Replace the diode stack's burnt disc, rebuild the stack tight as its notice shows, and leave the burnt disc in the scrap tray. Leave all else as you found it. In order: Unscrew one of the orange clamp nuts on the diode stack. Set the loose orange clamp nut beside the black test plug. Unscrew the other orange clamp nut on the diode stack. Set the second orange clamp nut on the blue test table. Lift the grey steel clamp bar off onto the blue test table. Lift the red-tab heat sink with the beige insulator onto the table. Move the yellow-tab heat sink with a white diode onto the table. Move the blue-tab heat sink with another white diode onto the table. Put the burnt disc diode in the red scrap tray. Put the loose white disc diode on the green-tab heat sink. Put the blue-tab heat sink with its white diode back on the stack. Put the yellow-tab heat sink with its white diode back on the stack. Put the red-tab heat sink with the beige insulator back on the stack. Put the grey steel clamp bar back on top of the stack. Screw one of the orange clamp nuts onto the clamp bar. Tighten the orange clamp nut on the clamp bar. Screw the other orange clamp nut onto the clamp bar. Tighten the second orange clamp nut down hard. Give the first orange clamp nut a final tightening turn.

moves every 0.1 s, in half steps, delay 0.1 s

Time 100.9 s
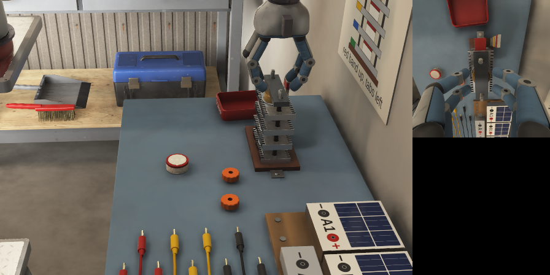C533 R534616474500600500600500507040t518472647i518528647m482528646r482472647e459498492

hold
R500500500
hold
Rt501502500i500498500m500499500r500502500
R501500497t501506500i500495500m500495500r500505500
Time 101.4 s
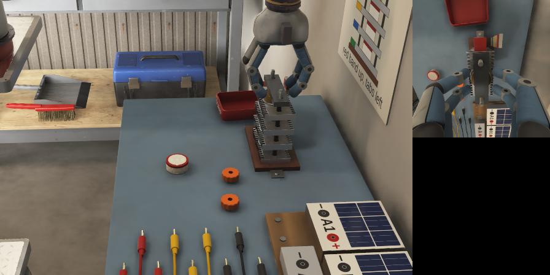C533 R534619474500600500600500507040t518472647i518528647m482528646r482472647e460499492

Ri500495500
R501500497t500506500i500495500m500495500r500505500
Rt500506500i500495500m500495500r500505500
Rt500506500i500495500m500495500r500505500
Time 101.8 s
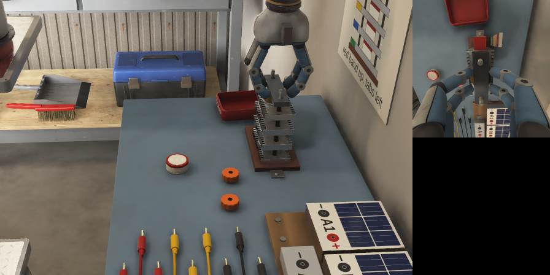C533 R534619474500600500600500507028t519479647i518523647m482523646r482478647e460499492

Rt500500499i500495500m500495500r500505500
Rt500505498i500494498m500495498r500505498
Rt500512496i500485495m500486495r500514495
Rt500519493i500477490m500478491r500523490
R500500500t500519492i500475489m500476490r500525489
Rr500524490
R500496500r500523490
R500478500
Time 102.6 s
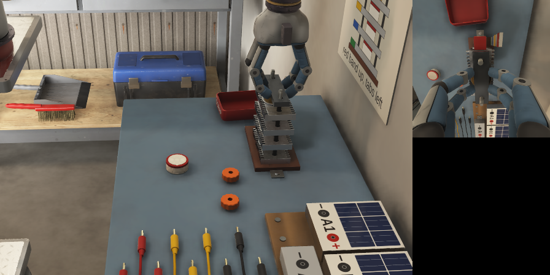C533 R534619474500600500600500507022t519482647i518520646m482519646r482481646e460499492

R500456500
R500442500
R496442502
R483460510
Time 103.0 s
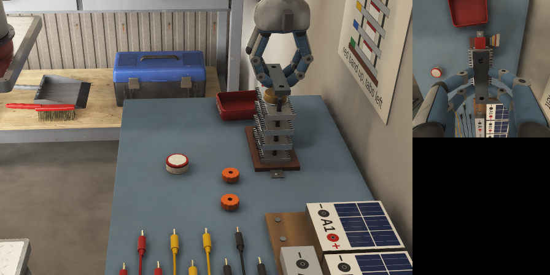C533 R534612474500600500600500507022t519482646i518520647m482519646r482481646e457496493

R464488523
R442516537
R427534547
R420548552
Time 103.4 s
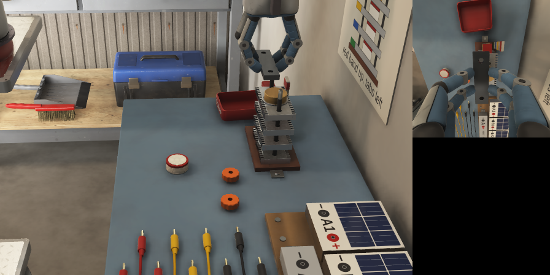C533 R527608478501600500600500507022t519482646i518520647m482519646r482481646e451490495

R420554552
R422558551
R424562550
R427568547
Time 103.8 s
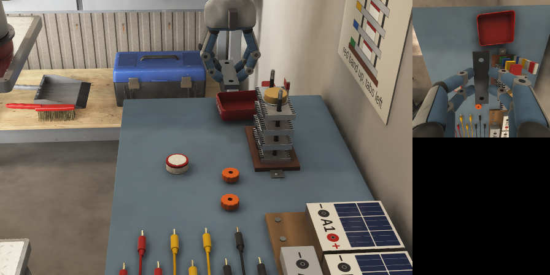C533 R510619489501600500600499507022t519482646i518520647m482519646r482481646e447486500

R430570545
R436578542
R444582536
R462582524
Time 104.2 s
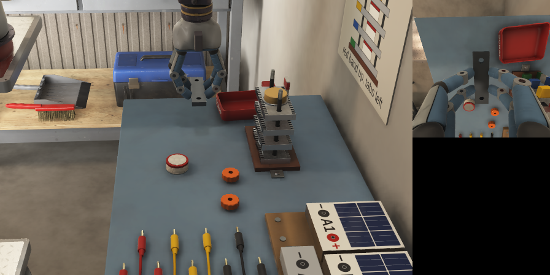C533 R496634498501600500600500507022t519482646i518520647m482519646r482481646e450488503

R479574512
R493558503
R498536501
R500516500
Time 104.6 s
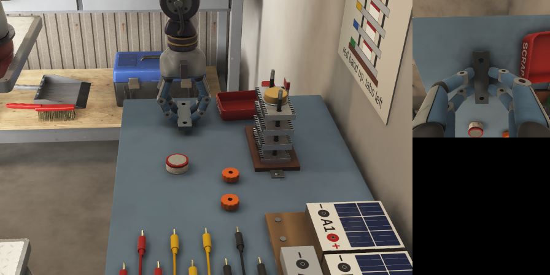C533 R490650502500600500600500507022t519482646i518520647m482519646r482481646e460497504

hold
R500504500
hold
Rt500513495i500481493m500482493r500518493
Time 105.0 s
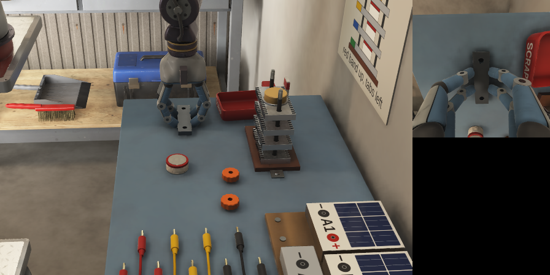C533 R490652502500600500600500507022t519482646i518520646m482519646r482481646e461499504

Rt500505498i500493498m500494498r500506498
Rt500499500i500501500m500501500r500499500
hold
Rt500499500i500501500r500499500
Rt500499500m500501500r500499500
R500502500t500497500i500503500m500503500r500497500
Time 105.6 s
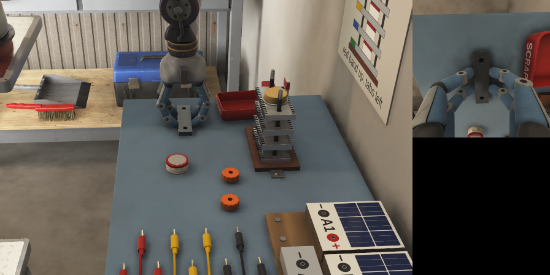C533 R490652502500600500600500507025t519480646i518522646m482522646r482480646e461499504

R500484500t500492500i500507500m500507500r500492500
R502460499t500487500i500512500m500512500r500487500
R508430494t500487500i500512500m500512500r500487500
R518412487t500489500i500511500m500511500r500488500
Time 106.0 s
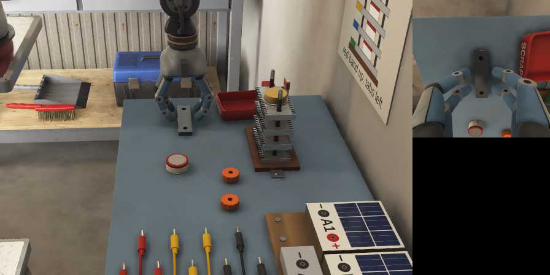C533 R491646502500600500600500507043t519470646i518530647m482530646r482471646e459496504

R532406479t500491500i500509500m500510500r500490500
R544412471m500506500
R556420464i500504500
R563426460
